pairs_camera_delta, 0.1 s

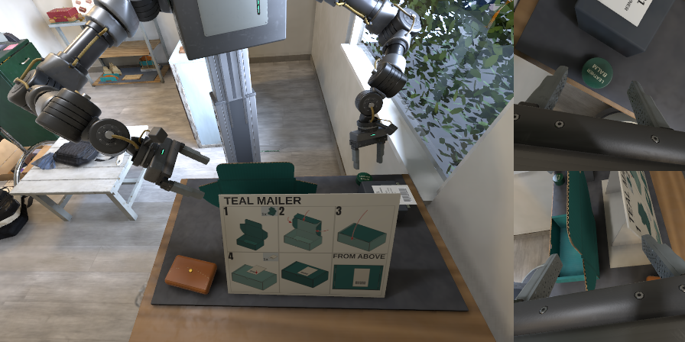R -138 13 587, 81 39 44, 3 72 -69, 106. L 392 -30 834, 18 90 39, -96 25 -13, 80. Base. Camera 731, -7 -67 -74

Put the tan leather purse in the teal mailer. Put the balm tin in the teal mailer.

R: position x=-19 y=+54 z=+10 rotation rx=+0.9 ry=+0.7 rz=+4.7 | L: position x=+0 y=+0 z=+0 rotation rx=+0.0 ry=+0.1 rz=+0.0 | base forward=+0 left=+0 turn_left=+0.0
